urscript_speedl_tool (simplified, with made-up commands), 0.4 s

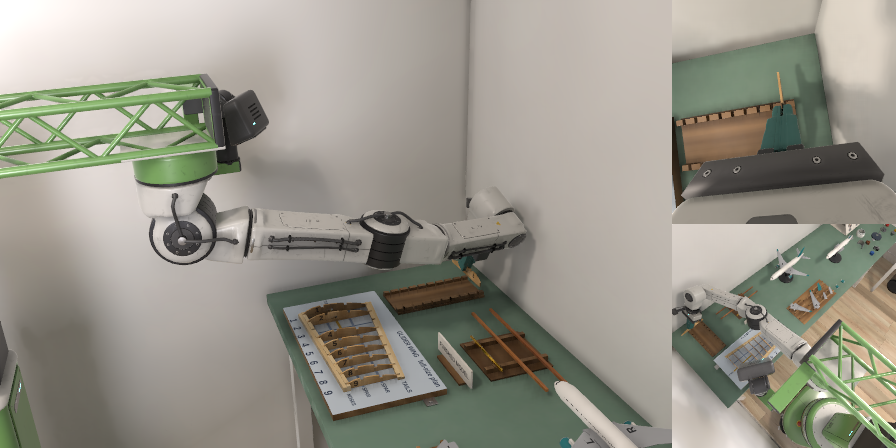R 280 779 1543, -15 86 49, 96 0 29, 2. Base. Camera 841, -2 39 92, 100 5 0

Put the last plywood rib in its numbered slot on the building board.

speedl(in_tool([0.019, -0.093, -0.089, -0.29, 0.00, 0.46]), a=5)
rq_move(255)
set_base([0.000, 0.000, 0.000])
